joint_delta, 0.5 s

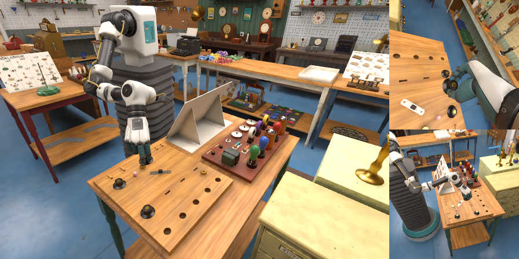R joints 11 42 88 14 -75 50, 462 -559 159, 0 0 -100, 65 -76 0, 22, tips 15 27 124, 24 63 125, 7 65 125, -10 42 57, -22 41 52. Torso joints 445. Base. Camera 864 -963 597, -40 76 -51, 88 47 1

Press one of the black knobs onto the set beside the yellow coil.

R557434497418428522485t502515496i499492498m500493498r500500500l500500500 B500500500
